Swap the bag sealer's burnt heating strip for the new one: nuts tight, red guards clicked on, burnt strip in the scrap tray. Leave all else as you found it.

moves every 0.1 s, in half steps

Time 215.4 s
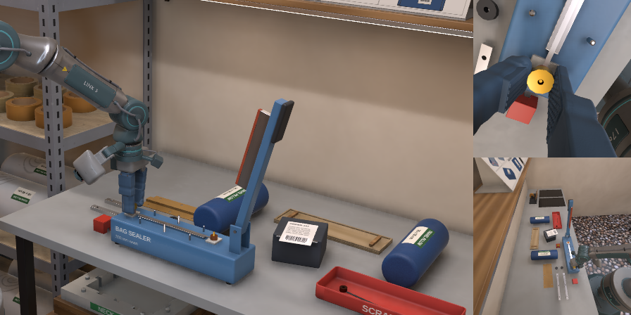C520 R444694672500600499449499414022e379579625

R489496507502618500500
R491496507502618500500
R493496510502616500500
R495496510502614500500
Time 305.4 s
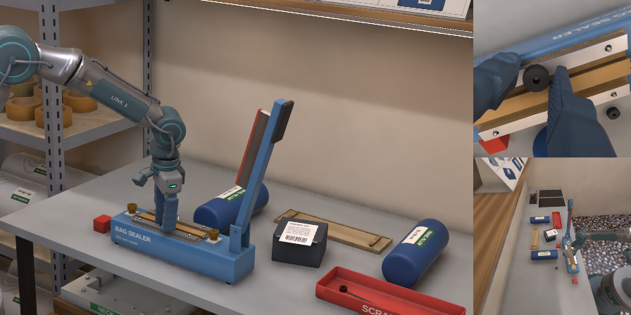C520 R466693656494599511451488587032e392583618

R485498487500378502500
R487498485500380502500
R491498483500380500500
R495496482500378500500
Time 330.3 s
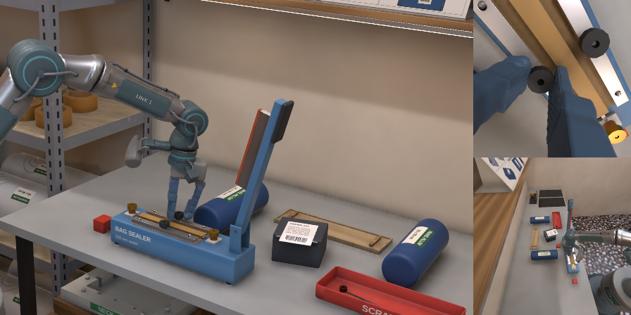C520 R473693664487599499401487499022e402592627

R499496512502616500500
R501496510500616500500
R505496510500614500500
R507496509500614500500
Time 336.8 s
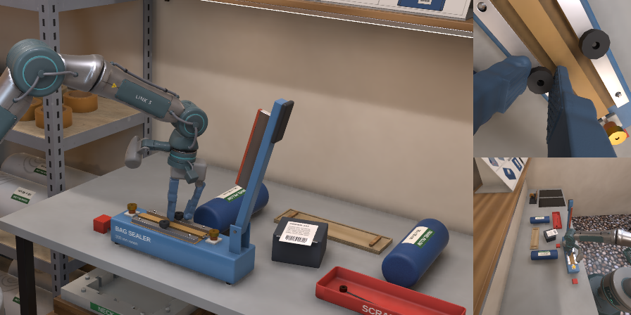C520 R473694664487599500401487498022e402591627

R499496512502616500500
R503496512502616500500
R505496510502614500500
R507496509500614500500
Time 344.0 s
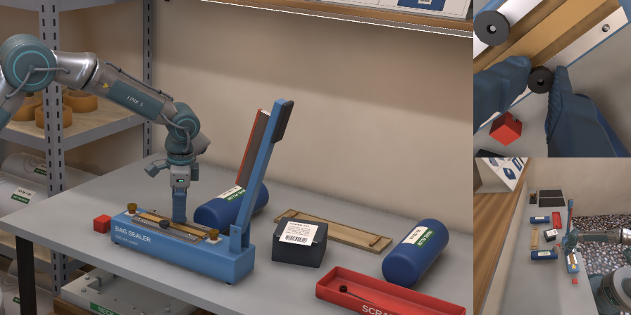C520 R476694667499599512503488599022e399588624

R512496497500620498500
R510496495500614498500
R506496496500574498500
hold
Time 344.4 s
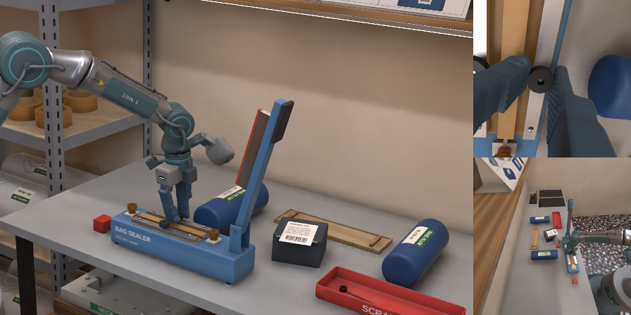C520 R478694666507599509562488578022e396587624

R498496500502506500500
hold
hold
R500496496500542500500
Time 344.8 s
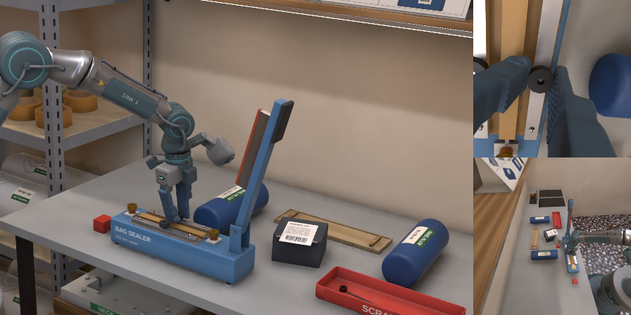C520 R478694666507599509564488576022e396587624

R502496494500574500500
R502496496500558500500
R498496498502524498500
hold
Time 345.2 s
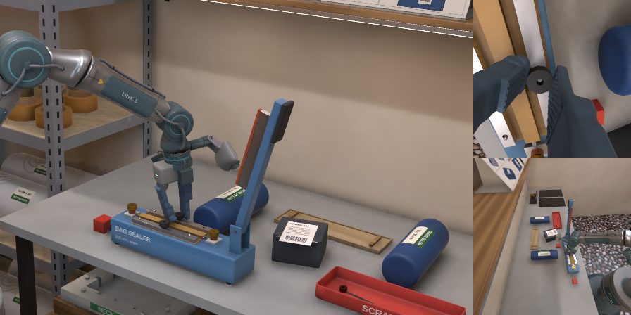C520 R479694666510599506585489552023e396587625

hold
R498498498500502498510
R498498498500502498503
hold
hold
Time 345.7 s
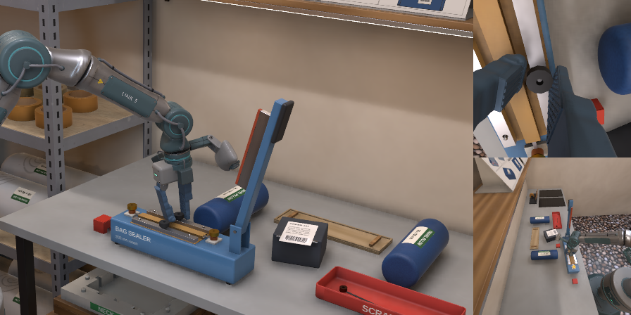C520 R479694666510599506585488551027e396587625

hold
hold
hold
R500478500500500500506
R502460500500496502524
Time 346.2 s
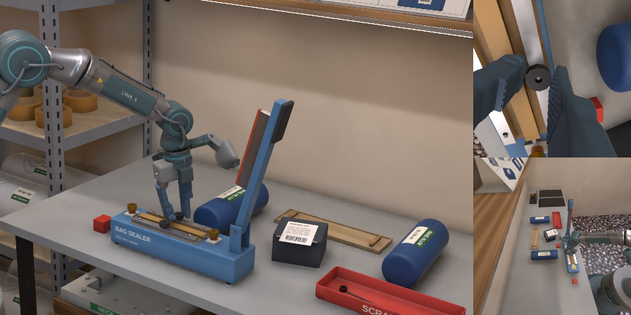C520 R479691666510599506585488551027e395586624

R510448501496472500500
R520454499492444499500
R544468497490416499500
R569484495490398501500
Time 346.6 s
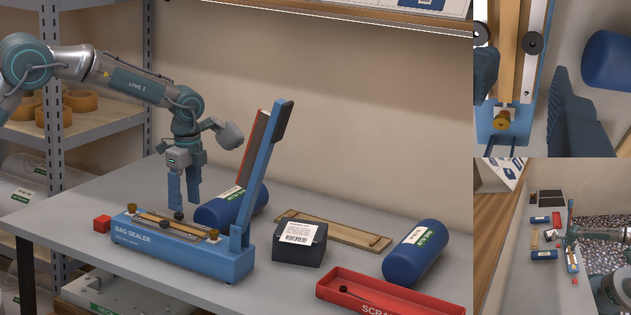C520 R486684666508600505553492584051e398588625

R581502494490388501500
R581516494490386501500
R573534493490386501500
R563550495492386501500
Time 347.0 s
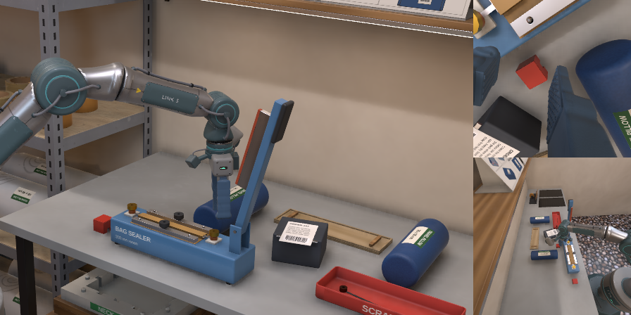C520 R503689665503600502473499596051e413601628

R544562495494392504500
R526564496496402504500
R512552499498424502500
R502536498500448502500
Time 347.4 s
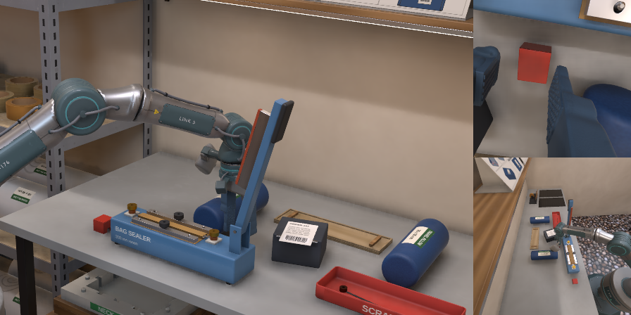C520 R508701665499600500420499561051e422613631

R498516500500474500500
R498504500500492500500
hold
R498498498500500500500
hold
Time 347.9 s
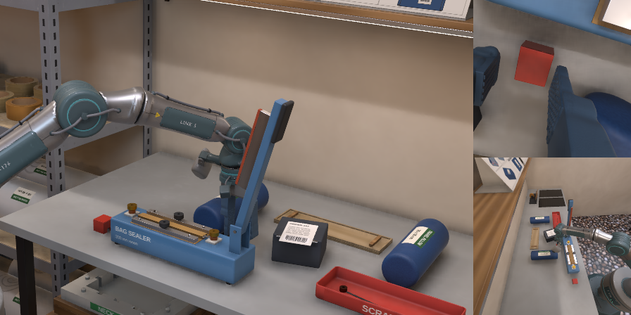C520 R508703665499600500416499554051e423614631

hold
R496508500
R496518500
R498526498500498500500
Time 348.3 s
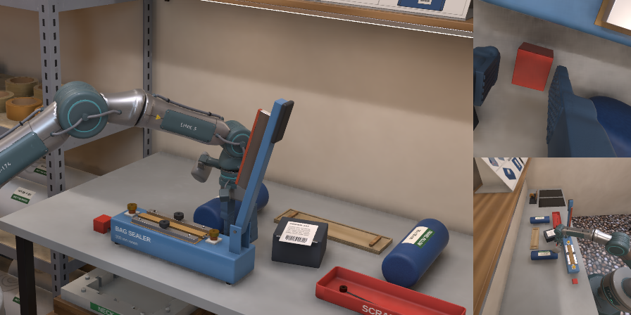C520 R508706665499600500416499554051e424614631

R500524496
R500524496
R500522496500500500460
R500514498500500500460
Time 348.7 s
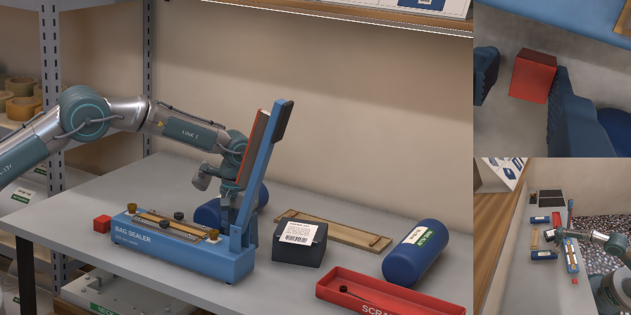C520 R509712664498600500416499554051e425617631

R500504498500500498460
R498496500
R496496500500500500465
hold
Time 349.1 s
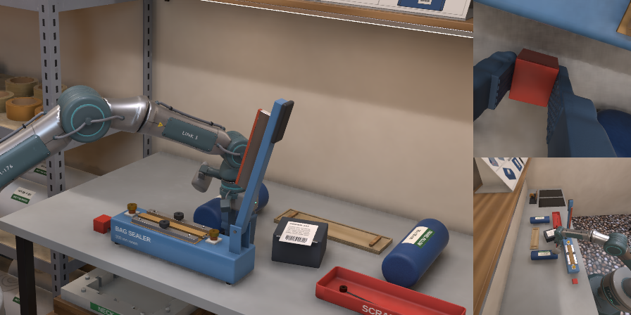C520 R509712664499600500416499554034e425617631

hold
hold
R498488498
R498476498
R498454498
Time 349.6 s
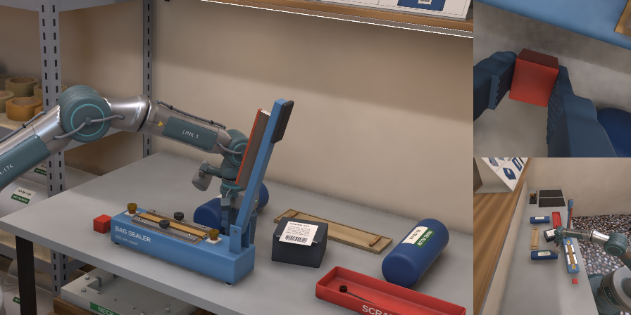C520 R509710664499600500416499554034e425616631

R494430500
R486402497
R475388492
R445406478
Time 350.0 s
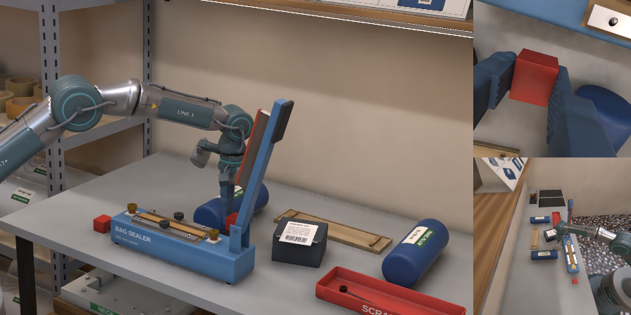C520 R507692664499600500416499554034e420609629

R423438462500502502500
R433468435
R460488415
R484504419
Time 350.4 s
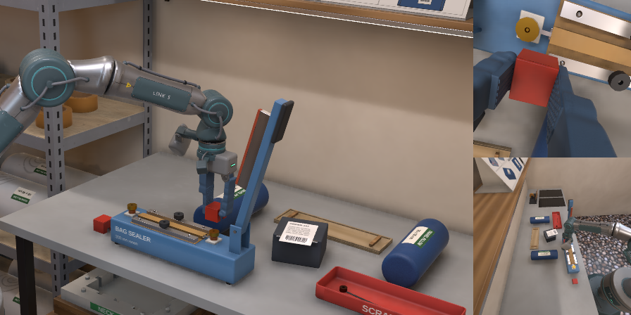C520 R495684651499600500416499554034e408595621

R494508443
R498506472500500500500
hold
hold
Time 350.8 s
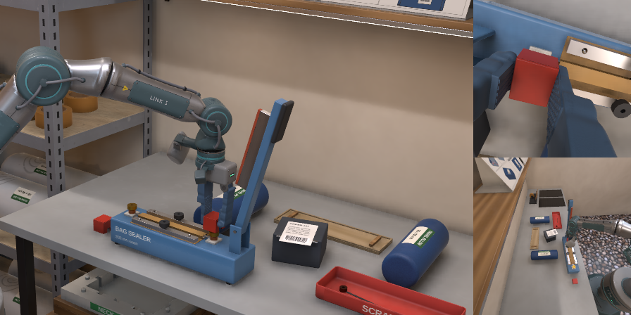C520 R494686644498600501416498554034e408593618

R498496500
R498498500
R498504500
R498510500
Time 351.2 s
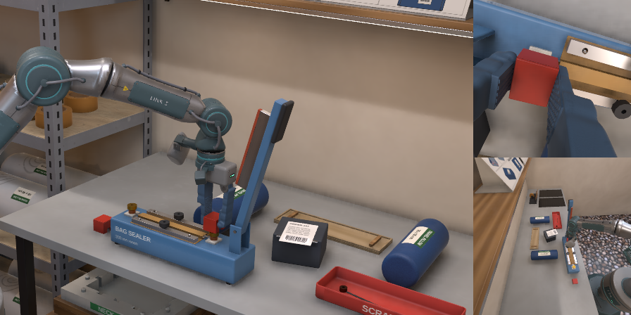C520 R494687644498600501416498554034e408594618

R498516498
R498522498
R498524498
R498522500
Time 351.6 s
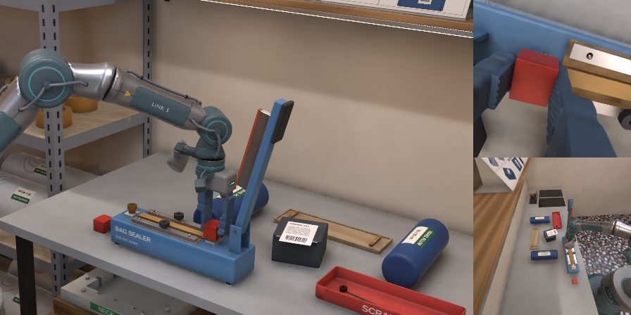C520 R494692644498600501416498554034e409595618

R496514500
R498506500
R498500498
R498500498
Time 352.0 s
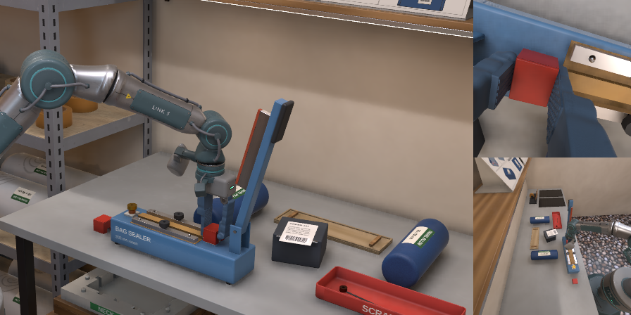C520 R494694644498600501416498554034e410595619

hold
hold
hold
R498502500
R498508500
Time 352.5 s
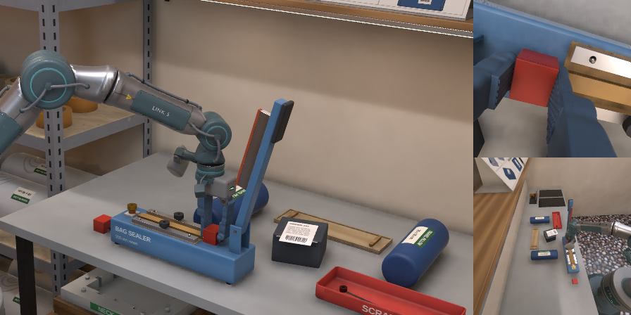C520 R494694644499600501416498554034e410595619

R498512500
R498516500
hold
hold
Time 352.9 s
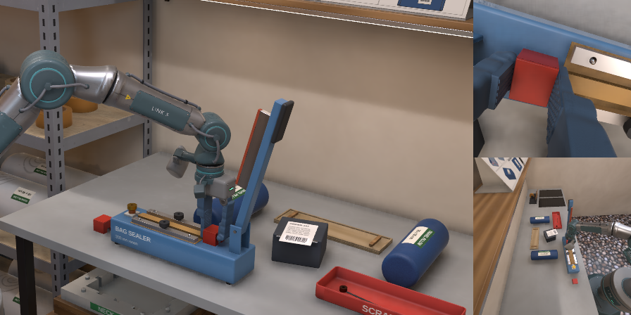C520 R494694644499600500416499554034e410595619

R498514500
hold
R498512500
R498504500
R498494500
R498492500
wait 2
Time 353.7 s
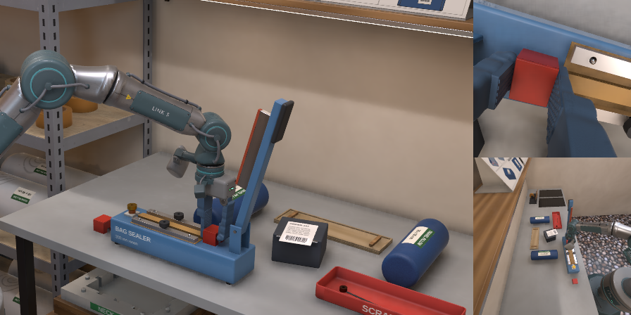C520 R494694644499600500416499554034e410595619

R498494500
R498496500500500500510
R498498500500500500503
hold
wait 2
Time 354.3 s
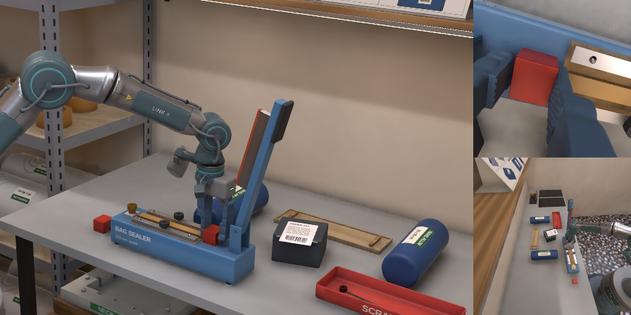C520 R494695644499600500416499554038e410595619

hold
R496472500500500500507
R492448501500500500513
R477440510
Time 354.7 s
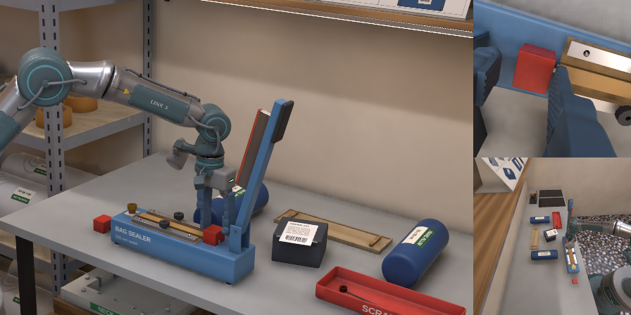C520 R494688645499600500416499554051e408594619

R460452523
R435466541
R414478554
R401490561
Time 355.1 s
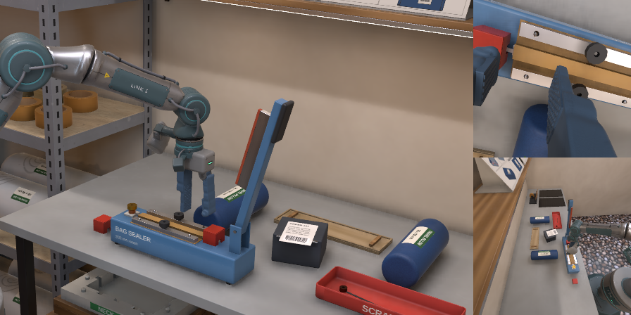C520 R479682654499600500416499554051e398587620

R397496563
R397500563
R399502563
R399506563
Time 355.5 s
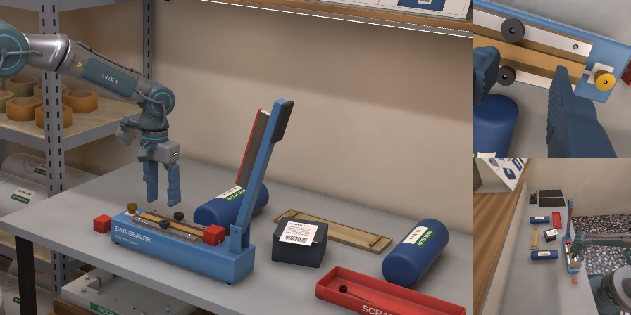C520 R458683667499600500416500554051e385581622

R399508565
R397514563
R399520563
R403528561
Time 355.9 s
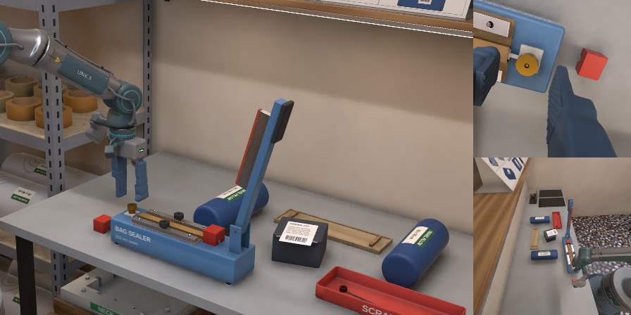C520 R437687680499600499416500554051e375578625

R407538559
R420552550502500500500
R437560540
R462556523
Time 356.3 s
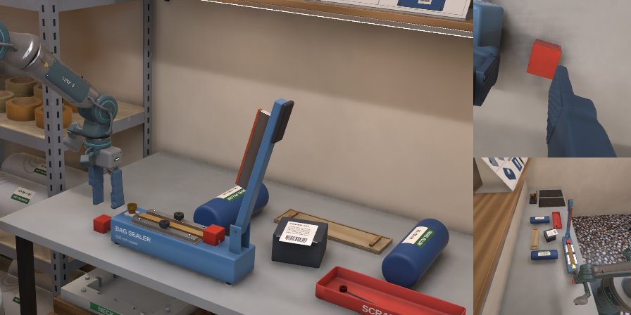C520 R422698689500600499416500554051e372578630

R481544511
R494522502
hold
hold
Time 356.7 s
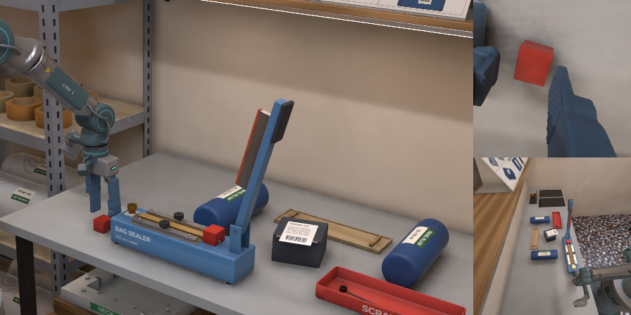C520 R421703690499600500416500554051e373579633

hold
R498510500
R498522500
R500528498
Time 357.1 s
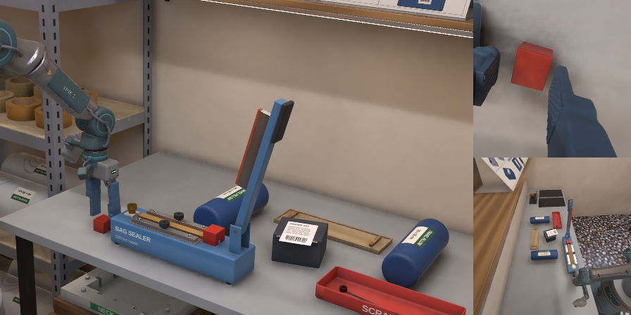C520 R421706690499600500416499554051e374580634

R502524496
R502524496
R502524496500500500460
R500514498500500500460
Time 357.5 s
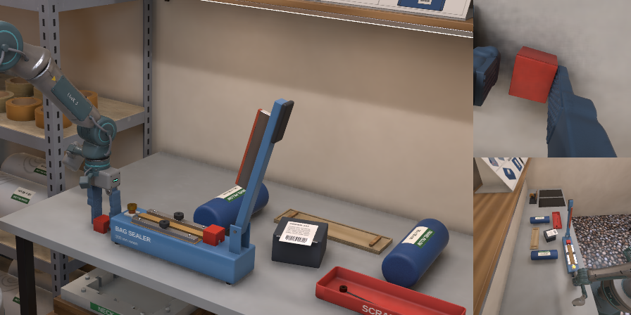C520 R422711689499600500416499554044e376582636

R498504498500500500460
R498498498500500498465
R498498498
hold
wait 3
